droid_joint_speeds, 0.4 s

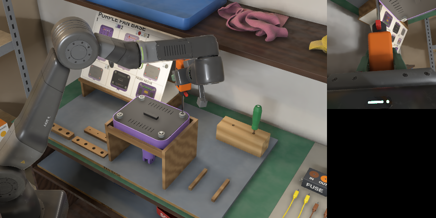R joints 69 42 54 56 88 -95, 408 -505 1152, 77 31 -56, -38 93 0, 42. Torso joints 482. Camera -757 -458 1908, 79 1 -61, 1 -100 -1

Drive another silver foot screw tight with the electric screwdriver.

[0.00, -0.01, -0.03, -0.01, 0.03, 0.02, 0.71, 0.000]
